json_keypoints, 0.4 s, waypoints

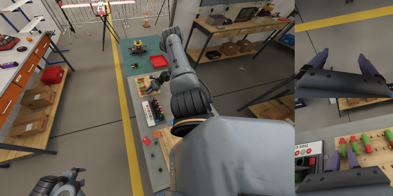R 209 -615 27, 66 24 -71, 35 -94 0, 27. L 534 30 20, 0 0 -100, 0 100 0, 94. Base. Head -85 55. Camera 166 -72 716, 5 -57 -82, -100 -8 0
{"right": {"points": [129.0, -644.5, 112.2, 200.6, -593.4, 27.3, 216.7, -637.3, 27.4]}, "left": {"points": [533.6, 29.8, 140.1, 533.7, 86.8, 20.1, 533.7, -27.2, 20.2]}, "base": [0.0, 0.0, 0.000], "head": [-1.490, 0.964]}

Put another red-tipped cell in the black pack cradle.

{"right": {"points": [129.3, -644.4, 112.5, 205.4, -606.0, 27.5, 212.3, -624.7, 27.5]}, "left": {"points": [533.4, 30.0, 140.3, 533.4, 87.0, 20.3, 533.4, -27.0, 20.4]}, "base": [0.0, -0.1, 0.000], "head": [-1.488, 0.964]}
